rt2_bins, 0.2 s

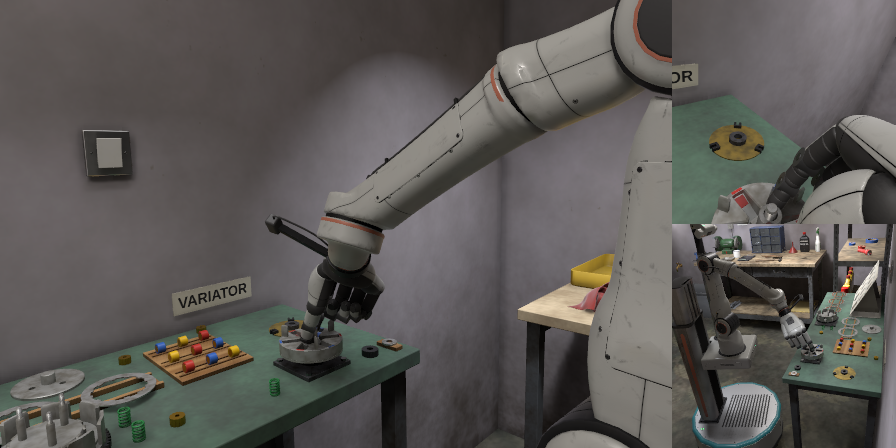R 535 -229 69, 40 1 -92, 23 -97 10, 3, tips 32 53 178, 31 93 179, 9 62 105, -14 56 94, -30 54 88. Camera 66 444 370, 53 -84 -14, -85 -53 -3

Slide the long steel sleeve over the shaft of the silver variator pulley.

0 128 128 128 128 128 128 245 131 123 129 127 130 128 128 128 128 128 128 128 128 128 128
